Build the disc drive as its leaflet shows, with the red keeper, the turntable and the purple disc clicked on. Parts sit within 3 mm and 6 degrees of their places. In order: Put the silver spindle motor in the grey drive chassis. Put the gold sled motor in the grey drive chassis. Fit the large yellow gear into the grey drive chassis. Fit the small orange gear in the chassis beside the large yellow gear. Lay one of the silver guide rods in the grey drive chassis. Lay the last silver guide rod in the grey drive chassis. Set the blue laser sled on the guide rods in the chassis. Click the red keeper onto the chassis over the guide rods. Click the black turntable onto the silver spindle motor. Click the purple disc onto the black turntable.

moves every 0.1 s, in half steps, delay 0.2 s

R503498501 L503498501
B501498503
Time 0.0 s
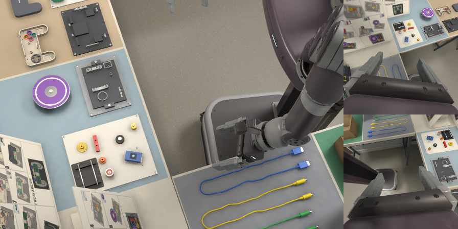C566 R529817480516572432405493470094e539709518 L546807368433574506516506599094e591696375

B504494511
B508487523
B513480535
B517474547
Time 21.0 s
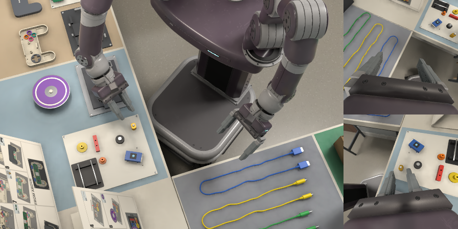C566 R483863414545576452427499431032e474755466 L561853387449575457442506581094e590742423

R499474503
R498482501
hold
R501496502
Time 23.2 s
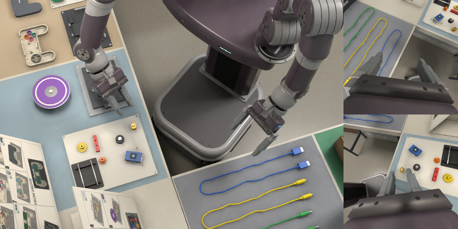C566 R483857414545575452428500431032e481755471 L570853390449575457442506581094e600742426

R504500500505510502500
R506502500511520502500
R508502499514526503500
R507502497517530504500
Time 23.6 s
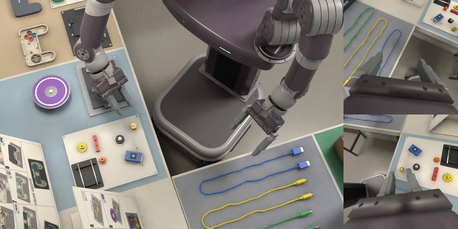C566 R483857414542577452424501434032e483753471 L570853390449575457442506581094e600742426

R509502496517534504500
R510502498517534504500
R510504498515534505500
R508504499513536506500
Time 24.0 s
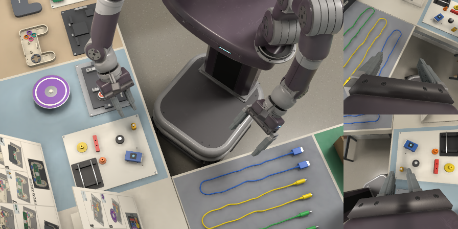C566 R485858413530583453412505453032e489750471 L570853390449575457442506581094e600742426

R508502499511536506500
R508502499509536507500
R508502499507536506500
R508504499505538507500
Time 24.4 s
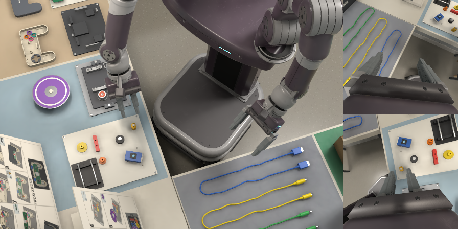C566 R487859413514588456403505478032e496747470 L570853390449575457442506581094e600742426

R508502499503538507500
R508500499503536507500
R506500500500536506500
R507500502498538507500
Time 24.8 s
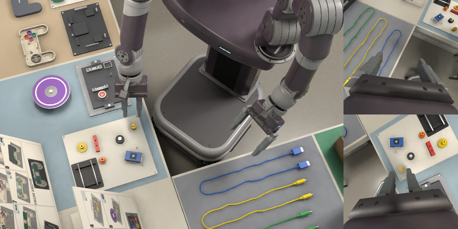C566 R489860412498590457400500505032e503747469 L570853390449575457442506581094e600742426

R510502505496538506500
R512504508494538507500
R511504506492536507500
R510504505490536508500
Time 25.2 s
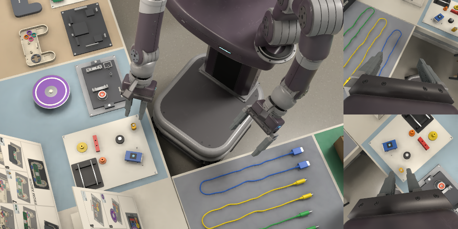C566 R490860412483589458405496531032e512754479 L570853390449575457442506581094e600742426

R510504505490536506500
R508504505488536507500e522532519
R508502505485534506500e522526513 Le499500503
R510502505481532507500
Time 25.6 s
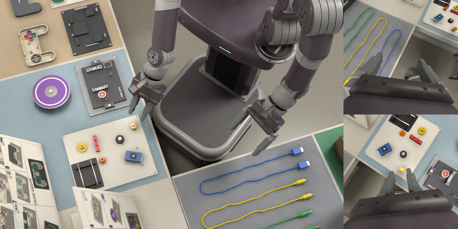C566 R492860412467585459417494555032e518763486 L570853390449575457442506581094e600742426

R510502505481530507500e519522504
R508506505483528507500e517516493
R506512504491520504500e510514487 Le500500500
R503518503e504512488
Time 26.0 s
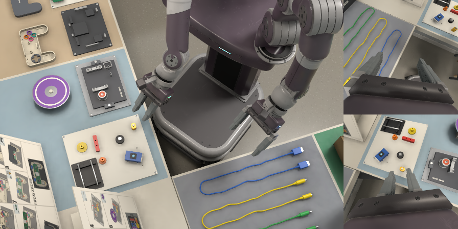C566 R494861413453577457431498573032e522768487 L570852390449575457442506581094e600742426

R501512502498502501500
hold
hold
hold
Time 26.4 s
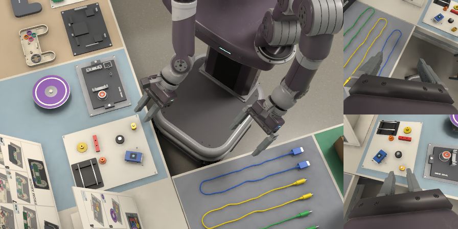C566 R495864413449575458436500577032e522770485 L570853390449575457442506581094e600742426

hold
hold
hold
R498498501
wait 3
R487504494500500500504
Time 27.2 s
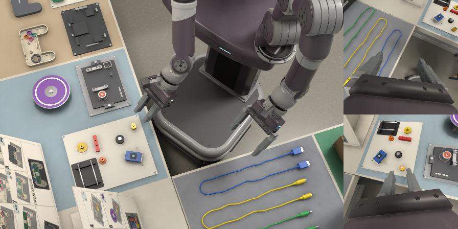C566 R495863413449575458436500577032e522770485 L570853390449574457442506581094e600742426

R475510484e490502474
R463516478e484506463
R460520475500502500500e483512462
R469528482e485518467
R484530491e492518473
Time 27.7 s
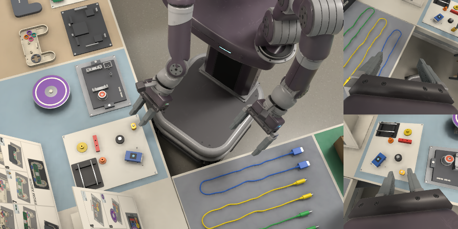C566 R489866409449575458436500577036e520771479 L570853390449575457442506581094e600742425

R495524498e495514482
R499518503
R501508502
hold
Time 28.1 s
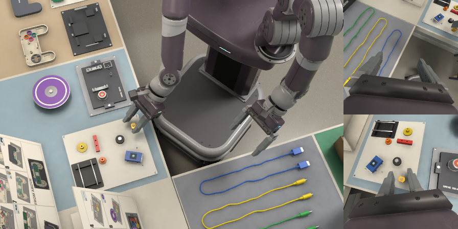C566 R486872407449575459437500578036e518775475 L570853390449575457442506581094e600742425

hold
hold
R499498503499500498464
hold
hold
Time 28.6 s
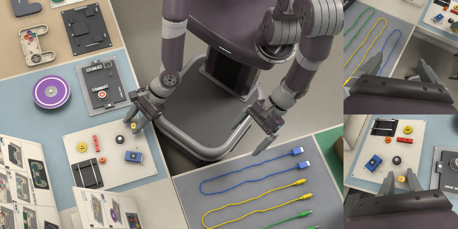C566 R486873407449575459437500578036e518775475 L570853390449575457442506581094e600742425

hold
R501488502
R501470502
R497452510500506500500
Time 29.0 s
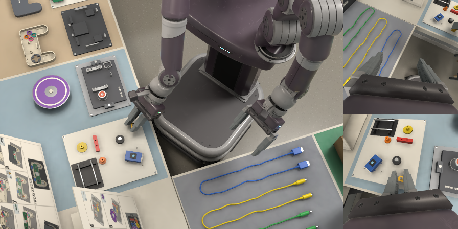C566 R486873407449576459437500578019e518774475 L570853390449575457442506581094e600742425

R489444521500514500500
R484452536500524500500
R479470547500534500500
R479488551501538502500
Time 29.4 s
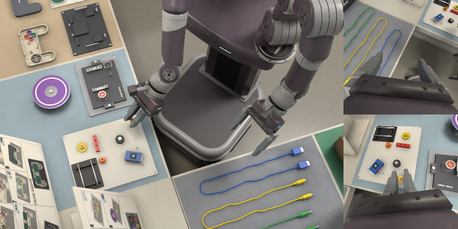C566 R485863410447576461442501581019e519766478 L570853390449575457442506581094e600742425

R477498552501538502500
R477500552500538500500
R478498554500540500500
R480498553502540499500
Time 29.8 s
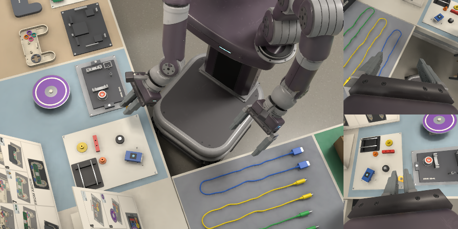C566 R481861420439575476464500593019e519765479 L570853390449575457442506581094e600742425

R480500553502538499500
R480500553500538500500
R478500554500538500500
R480500553500538500500
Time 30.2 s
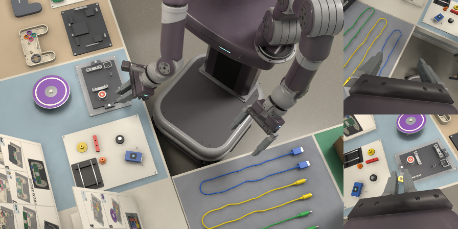C566 R476861430435576494491500600019e518764479 L570853390449574457442506581094e600742425

R480500553500538500500
R480498553500538500500
R480498553502538499500
R482498552502538499500
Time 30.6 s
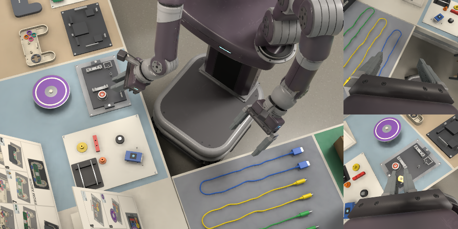C566 R472861441436576512518501598019e515764478 L570853390449574457442506581094e600742425

R482500552500538500500
R482500552500538500500
R482498552501538502500
R481498550501536502500
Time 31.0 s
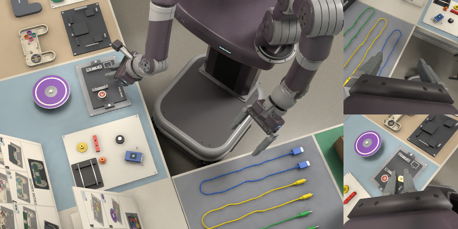C566 R468861451442576529544500590019e511764478 L570853390449574457442506581094e600742425

R482500552500536500500
R486510546500534500500
R490526534500524500500
R493534520500514500500
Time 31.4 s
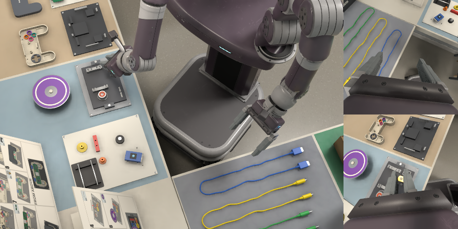C566 R464861462451576543566500575019e507765478 L570853390449574457442506581094e600742425

R497530510500506500500
R500518504
hold
R500500500
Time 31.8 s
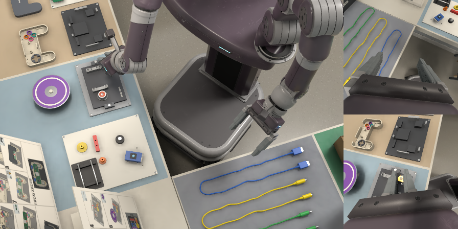C566 R463868465455575548573500568019e504769476 L570853390449575457442506581094e600742425

hold
hold
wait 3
R504500505
R505504507500498500500
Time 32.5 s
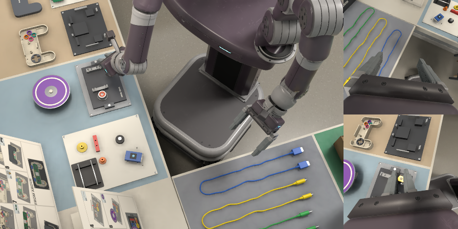C566 R463868465455575548573500568019e504769476 L570853390449575457442506581094e600742425

R504508505
R501510504
R501510502
R501508502
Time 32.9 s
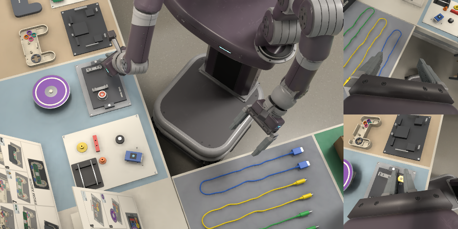C566 R464870466455575548572500569019e505770476 L570853390449575457442506581094e600742425

hold
R501502502
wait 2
R501502502499500498510
R501502502499500498504
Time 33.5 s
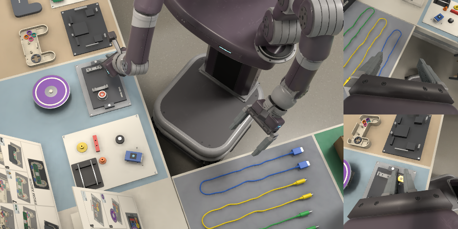C566 R464870466454575548572500569019e504771475 L570853390449574457442506581094e600742425

hold
hold
R499490503
R499474503
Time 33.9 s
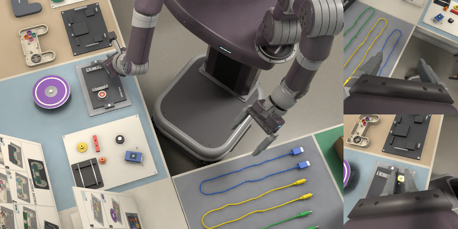C566 R464871466455576548572500569022e504771475 L570853390449575457442506581094e600742425

R499458492499496503500
R497448471499490503500
R494456446501482502500
R490478420503474503500
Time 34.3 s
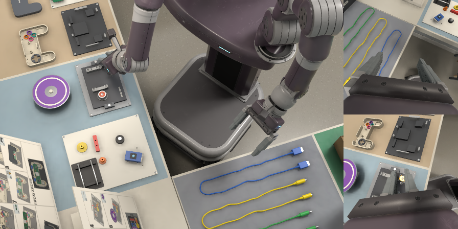C566 R464863463453575545570501572023e506766477 L570853390449575457442506581094e600742425

R488494404501466504500
R488500397501464504500
R488498397500464504500
R488498397500464504500
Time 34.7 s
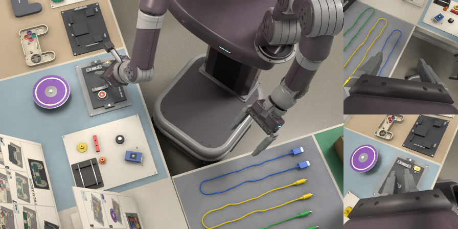C566 R462861445443574536553500585023e508769471 L570853390449575457442506581094e600742425

R488498397500464504500
R490498397500464504500e504532466
R490498397499464503500e504536471 Le499500503
R490498397499464503500
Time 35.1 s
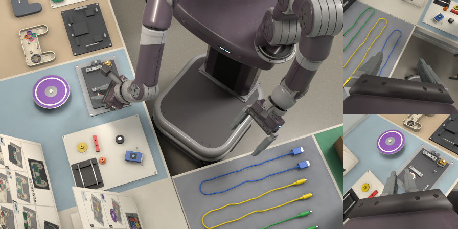C566 R460861423434572521531500595023e509775463 L570853390449575457442506581094e600742426

R489496399500464504500
R490498401500466504500
R491500411500470504500
R491504428499474503500
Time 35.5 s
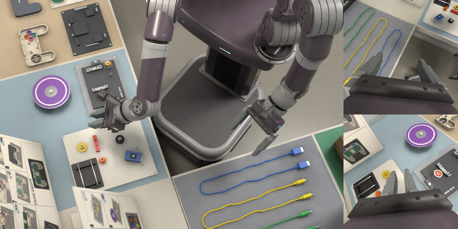C566 R458861402429570505507500600023e509782456 L570853390449575457442506581094e600742426

R495508453499482503500
R497514480498490501500
R499514496
hold
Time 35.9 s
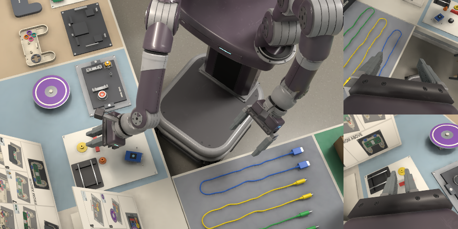C566 R457863391428569496494499600023e509787452 L570853390449575457442506581094e600742426

R501500502
hold
hold
hold
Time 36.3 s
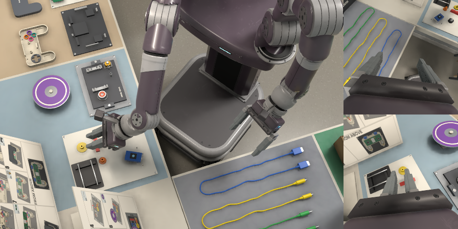C566 R457864391428570495494500600023e509788452 L570853390449575457442506581094e600742426

R484504504
R470512505
R459520505
R457524504
R467528504
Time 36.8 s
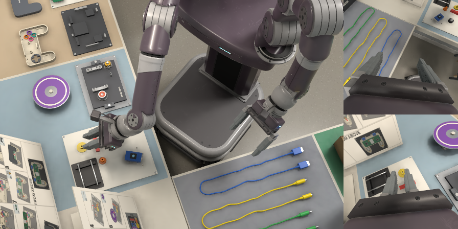C566 R452866391428570496494500600023e506790452 L570853390449575457442506581094e600742426

R482528503
R494524502
R499518503
hold
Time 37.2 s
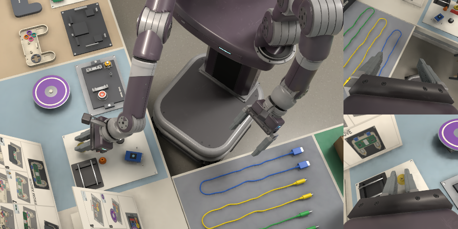C566 R447872391428570496494500600023e503795451 L570853390449575457442506581094e600742426

R501502504
hold
hold
R499498503500500500477
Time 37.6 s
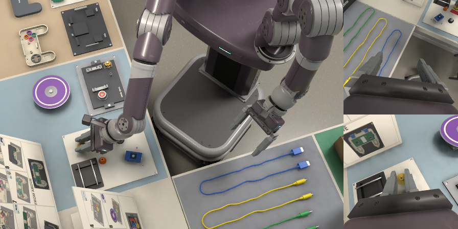C566 R447874391428570495494500600023e503796451 L570853390449575457442506581094e600742426

hold
hold
hold
R501494502
R501478502
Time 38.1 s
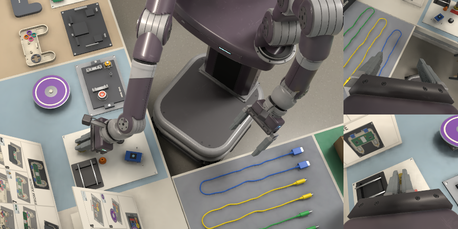C566 R447874391428570495494500600012e503796451 L570853390449575457442506581094e600742426

R500458506
R506442521500502500500
R513436544500506500500
R523456570500510500500
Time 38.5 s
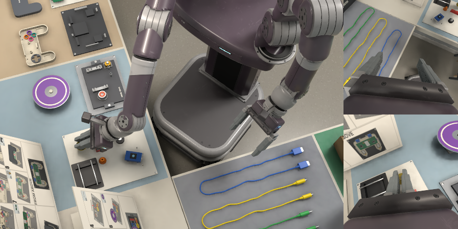C566 R448866393428569495494500600012e504790453 L570853390449575458442506581094e600742426

R529480592500512500500
R531496602502512499500
R532500604502514499500
R532502604502514499500
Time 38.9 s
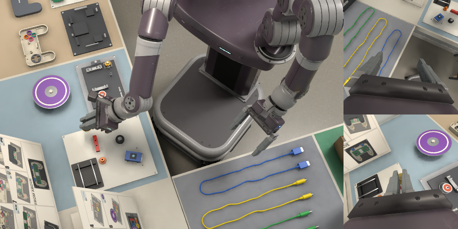C566 R453860409428569499500501600012e507777462 L570853390449575457442506581094e600742426

R532502604502514499500
R532502605501514497500
R532502605502514499500
R533500601502514499500
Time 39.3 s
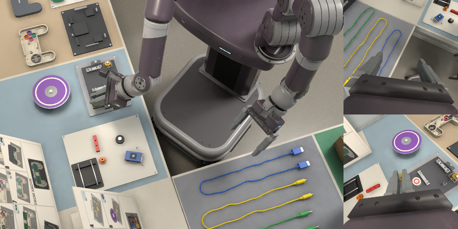C566 R459861430428569506509501600012e511770473 L570853390449575458442506581094e600742426

R531500597502514499500
R526500584502512499500
R520504567502508499500
R512510542502506499500
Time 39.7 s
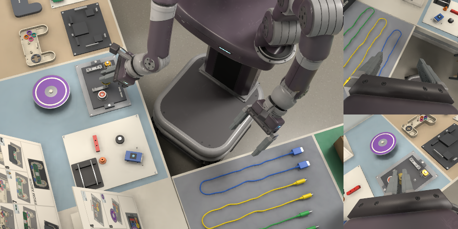C566 R465861449429569512517501599012e514765482 L570853390449575457442506581094e600742426

R506514521
R502512506
R501504502
hold
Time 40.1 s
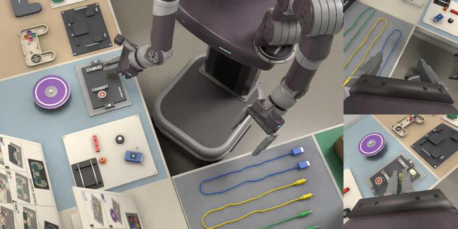C566 R467863454429569514520500598012e515765483 L570853390449575457442506581094e600742426

hold
hold
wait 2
R499504503
R499510503
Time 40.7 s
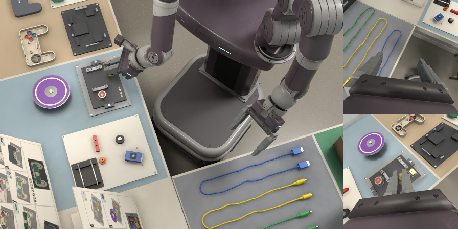C566 R467863454429569514520500598012e515765483 L570853390449575457442506581094e600742426

R498514501
R500514500
R501514502
R501510502497500499500
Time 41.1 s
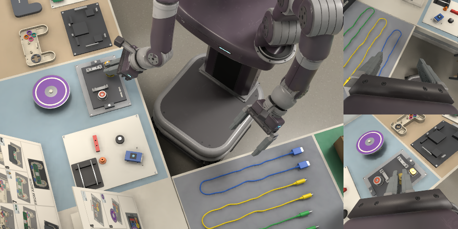C566 R466866454429569515520500598012e514767482 L570853390449575457442506581094e600742426

hold
hold
R499500503500500500510
R499500503500500500509
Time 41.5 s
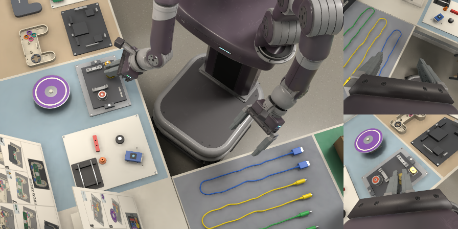C566 R467867454430570514520501598012e514768482 L570853390449574457442506581094e600742426

hold
hold
R501496502
R501482502
R500466496
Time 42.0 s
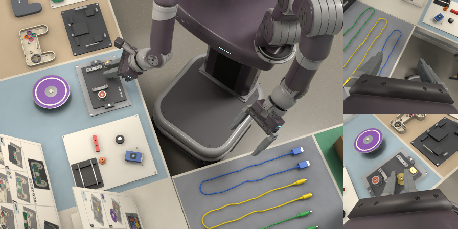C566 R466867454430570514520500598021e514768482 L570853390449575457442506581094e600742426

R500466468500490500500
R503476437500480500500
R505488412501472502500
R506494399501466502500
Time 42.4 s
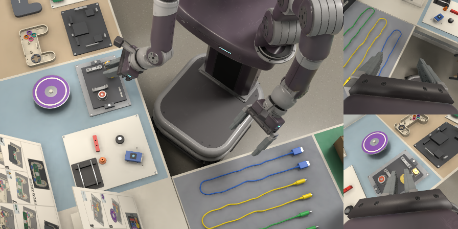C566 R467861448429570509513500599021e515765482 L570853390449574457442506581094e600742426

R507498392500464500500
R507498392498464501500
R507498392498464501500
R508496394498464501500
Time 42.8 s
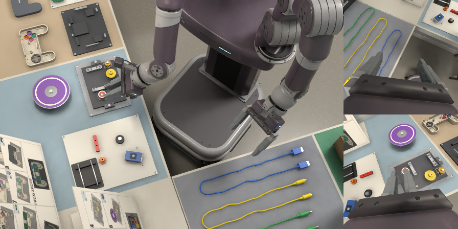C566 R468861426428569493490500599021e516768475 L570853390449575457442506581094e600742426

R508496394497464499500
R507496392497462499500
R506498395498464501500
R507498401498466501500
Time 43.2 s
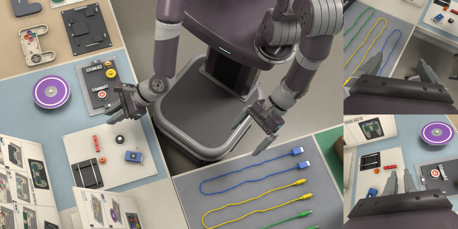C566 R470861404433570475465500594021e515772468 L570853390449575457442506581094e600742426

R507504418498470501500
R506508438498476501500
R504514466
R502516489499494498500
